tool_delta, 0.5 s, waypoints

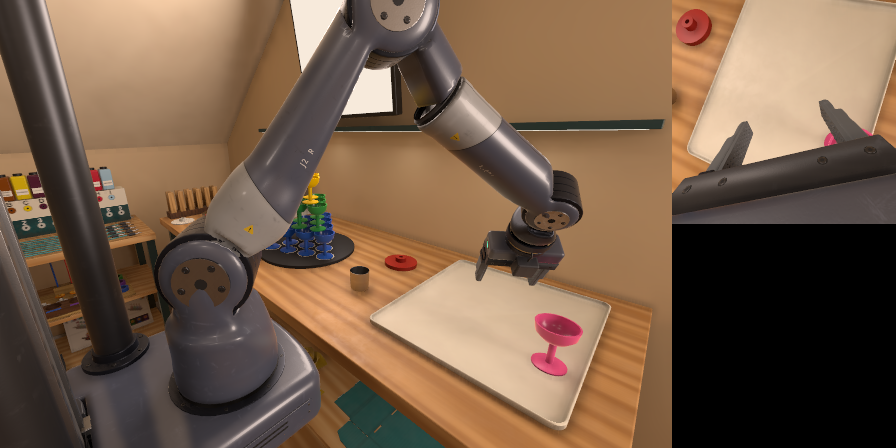R 336 291 547, 13 83 55, 97 0 -23, 87. Base. Camera 445, -1 30 95, 100 2 0

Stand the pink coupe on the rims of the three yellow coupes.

R437581487496501507500 B500500500
